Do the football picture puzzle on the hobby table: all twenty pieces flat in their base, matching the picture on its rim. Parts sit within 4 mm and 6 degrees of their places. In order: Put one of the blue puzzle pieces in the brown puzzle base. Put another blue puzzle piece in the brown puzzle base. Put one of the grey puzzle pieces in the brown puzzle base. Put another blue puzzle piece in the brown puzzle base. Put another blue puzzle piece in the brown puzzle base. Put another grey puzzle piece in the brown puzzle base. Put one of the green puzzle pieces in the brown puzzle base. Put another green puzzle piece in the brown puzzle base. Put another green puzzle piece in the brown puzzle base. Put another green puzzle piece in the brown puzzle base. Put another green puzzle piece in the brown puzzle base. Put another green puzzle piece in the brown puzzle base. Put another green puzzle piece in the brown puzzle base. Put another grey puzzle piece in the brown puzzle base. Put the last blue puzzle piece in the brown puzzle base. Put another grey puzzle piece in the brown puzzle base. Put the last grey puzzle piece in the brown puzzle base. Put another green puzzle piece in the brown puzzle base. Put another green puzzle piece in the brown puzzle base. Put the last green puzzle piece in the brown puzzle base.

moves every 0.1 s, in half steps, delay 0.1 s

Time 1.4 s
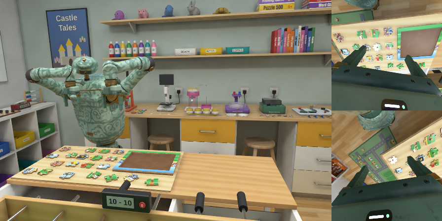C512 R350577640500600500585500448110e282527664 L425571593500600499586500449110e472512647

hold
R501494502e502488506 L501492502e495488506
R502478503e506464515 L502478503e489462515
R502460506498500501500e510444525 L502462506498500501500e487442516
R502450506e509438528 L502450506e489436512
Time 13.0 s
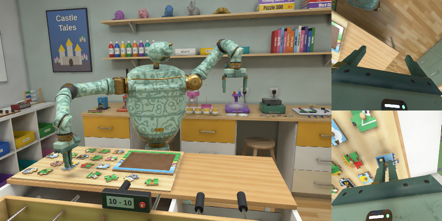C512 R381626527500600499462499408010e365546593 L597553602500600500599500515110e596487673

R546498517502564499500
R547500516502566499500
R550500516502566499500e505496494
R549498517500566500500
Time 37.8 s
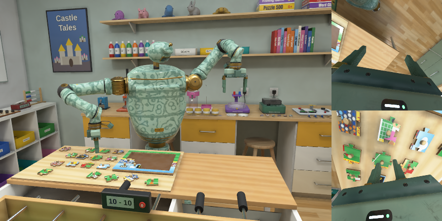C512 R399627575500600499524499403034e350549619 L597553602500600500599500515110e596487673

R404502533500506500500
R428506523501504502500
R454512515501504502500e496502532
R474514508
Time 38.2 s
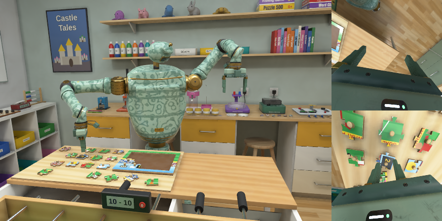C512 R380628582500600500519500402034e347545639 L597553602500600500599500515110e596487673

R486510505
hold
hold
hold
hold
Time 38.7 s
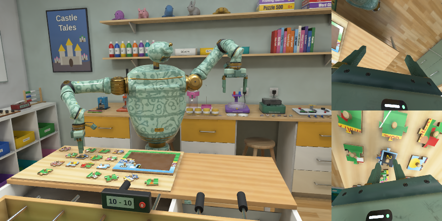C512 R378630583500600500518500402034e346546641 L597553602500600500599500515110e596487673

R502516499
R503530498
R503528498
R500520500
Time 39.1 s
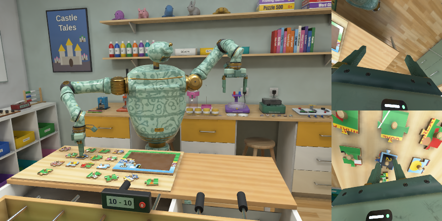C512 R378635582500600500518500402034e347546639 L597553602500600500599500515110e596487673

R500510500
hold
hold
R501498502500500500466
hold
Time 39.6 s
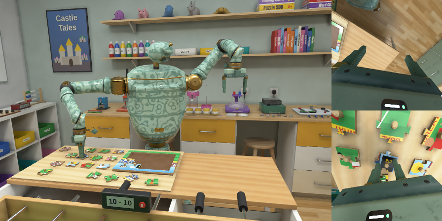C512 R378637582500600500518500402034e347547637 L597553602500600500599500515110e596487673

hold
hold
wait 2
R500486500
R502472499
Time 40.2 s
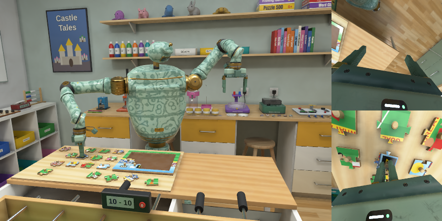C512 R378636582500600500518500402011e347547637 L597553602500600500599500515110e596487673

R517460493
R537456484
R565466471500498500500
R587482461
